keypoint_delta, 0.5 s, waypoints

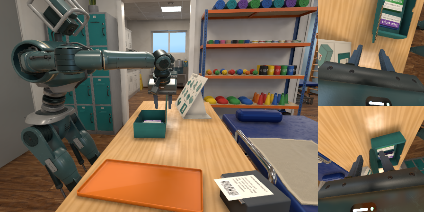R 17 196 771, 4 91 41, -100 0 10, 45. L 58 196 1173, -4 91 -40, -99 0 10, 45. Base. Camera 386, 0 25 97, 100 1 0

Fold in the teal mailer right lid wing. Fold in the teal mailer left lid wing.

R502521517495501501504501499 L494521482506501499498501501 B500500500
